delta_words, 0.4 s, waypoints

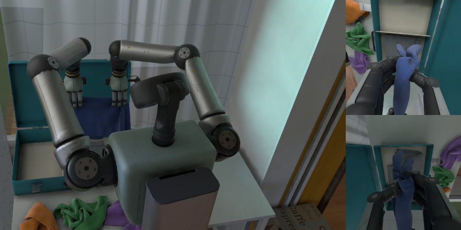R -128 965 1362, 1 100 0, 31 0 -95, 4, tips 0 -7 142, 23 8 145, 0 14 146, -23 8 145. L -310 959 1312, 1 100 1, -27 0 96, 5, tips 0 8 142, 23 -8 145, 0 -15 147, -23 -8 145. Base. Camera 1320, 8 59 80, 99 -13 0

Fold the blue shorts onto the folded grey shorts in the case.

R right 0 tipaway 0 close 4t500520489i500491496m500485494r500489495 L left 1 close 5t500479488i500509496m500516493r500510495 B500500500
